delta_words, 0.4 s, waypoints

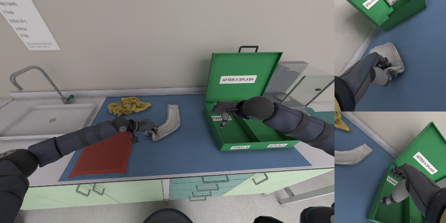R 252 402 383, 0 99 14, -6 -14 99, 80, tips 15 -1 124, 21 94 125, 3 95 125, -13 95 122, -28 96 107. L -92 560 399, 15 98 11, -80 19 -57, 3, tips 17 -44 120, 21 -61 124, 4 -64 124, -12 -64 122, -28 -66 109. Base. Head -6 43. Camera 1477, 0 68 73, 100 0 0

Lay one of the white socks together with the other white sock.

R right 0 open 1t500500500i500500500m500500500r500500500l500500500 L right 2 away 1 tipaway 1 tipright 1 close 3t500492497i499508498m500506499r500505500l500505500 B500500500
